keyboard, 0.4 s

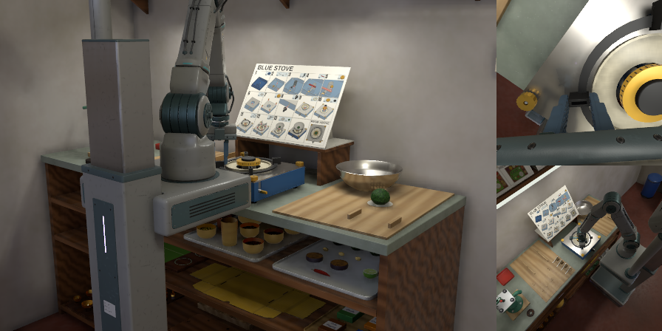R -97 407 1776, 0 100 0, 100 0 8, 28. Base. Camera 508, 0 23 97, 100 0 0

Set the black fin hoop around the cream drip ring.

> d1 r9 w1 x28
